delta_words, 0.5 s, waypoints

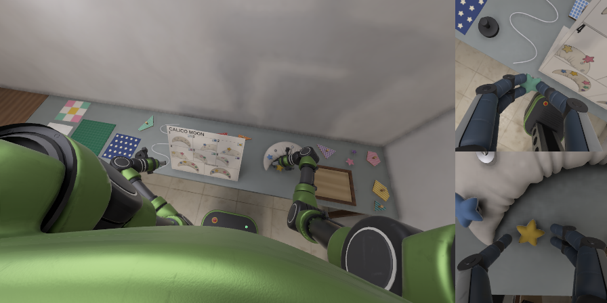R 329 956 356, 1 99 10, 100 0 -9, 62, tips 0 -40 145, 12 39 147, -12 39 146. L -371 813 312, -9 93 35, 97 0 23, 14, tips 0 16 145, 12 -15 146, -12 -15 146. Base. Head 11 64. Camera 985, 0 90 44, 100 0 0

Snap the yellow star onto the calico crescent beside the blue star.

R down 12 away 1 tipaway 0 close 2t500502500i500498500m500498500 L right 0 close 14t500486494i500511496m500509497 B500500500
